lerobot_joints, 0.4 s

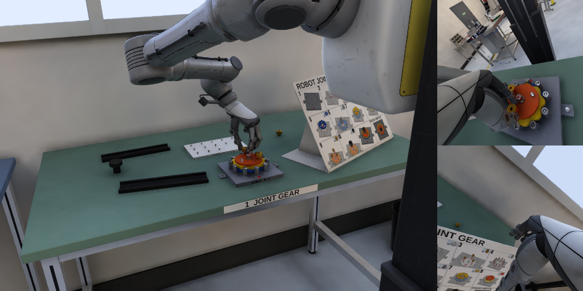R joints 46 89 -37 114 -108 66 -137, 560 -358 353, 0 0 -100, 100 0 0, 104, tips 9 -10 133, 25 112 135, 7 113 135, -11 113 131. L joints 58 42 -73 92 107 -73 -88, 533 119 74, 1 0 -100, 77 64 0, 15, tips 16 -36 134, 26 -66 135, 7 -68 134, -11 -47 60. Torso joints 881. Base. Camera -458 552 514, 88 -30 -37, -35 -94 -5
{"right_j1.pos": 46.4, "right_j2.pos": 88.5, "right_j3.pos": -37.0, "right_j4.pos": 114.4, "right_j5.pos": -107.8, "right_j6.pos": 66.1, "right_j7.pos": -137.4, "right_grip.pos": 100, "right_thumb_x.pos": 8.8, "right_thumb_y.pos": -10.0, "right_thumb_z.pos": 133.1, "right_index_x.pos": 24.9, "right_index_y.pos": 112.3, "right_index_z.pos": 134.9, "right_middle_x.pos": 6.5, "right_middle_y.pos": 112.7, "right_middle_z.pos": 135.3, "right_ring_x.pos": -11.4, "right_ring_y.pos": 113.1, "right_ring_z.pos": 131.3, "left_j1.pos": 58.5, "left_j2.pos": 41.6, "left_j3.pos": -72.6, "left_j4.pos": 92.2, "left_j5.pos": 107.0, "left_j6.pos": -73.5, "left_j7.pos": -88.1, "left_grip.pos": 14, "left_thumb_x.pos": 16.2, "left_thumb_y.pos": -35.8, "left_thumb_z.pos": 133.7, "left_index_x.pos": 26.4, "left_index_y.pos": -65.9, "left_index_z.pos": 135.4, "left_middle_x.pos": 6.8, "left_middle_y.pos": -67.9, "left_middle_z.pos": 134.5, "left_ring_x.pos": -11.0, "left_ring_y.pos": -46.7, "left_ring_z.pos": 60.4, "t1.pos": 881.4, "forward.pos": 0.0, "left.pos": 0.0, "turn_left.pos": 0.0}

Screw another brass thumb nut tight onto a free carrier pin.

{"right_j1.pos": 46.2, "right_j2.pos": 88.7, "right_j3.pos": -36.9, "right_j4.pos": 114.6, "right_j5.pos": -107.7, "right_j6.pos": 65.9, "right_j7.pos": -137.3, "right_grip.pos": 100, "right_thumb_x.pos": 8.8, "right_thumb_y.pos": -9.9, "right_thumb_z.pos": 133.1, "right_index_x.pos": 24.9, "right_index_y.pos": 112.2, "right_index_z.pos": 134.9, "right_middle_x.pos": 6.5, "right_middle_y.pos": 112.7, "right_middle_z.pos": 135.4, "right_ring_x.pos": -11.4, "right_ring_y.pos": 113.1, "right_ring_z.pos": 131.4, "left_j1.pos": 66.0, "left_j2.pos": 30.4, "left_j3.pos": -80.5, "left_j4.pos": 85.4, "left_j5.pos": 102.1, "left_j6.pos": -96.8, "left_j7.pos": -126.0, "left_grip.pos": 0, "left_thumb_x.pos": 17.8, "left_thumb_y.pos": -56.6, "left_thumb_z.pos": 126.0, "left_index_x.pos": 23.8, "left_index_y.pos": -54.2, "left_index_z.pos": 131.4, "left_middle_x.pos": 6.5, "left_middle_y.pos": -57.8, "left_middle_z.pos": 130.5, "left_ring_x.pos": -11.0, "left_ring_y.pos": -46.9, "left_ring_z.pos": 60.5, "t1.pos": 881.6, "forward.pos": 0.1, "left.pos": -0.1, "turn_left.pos": 0.0}
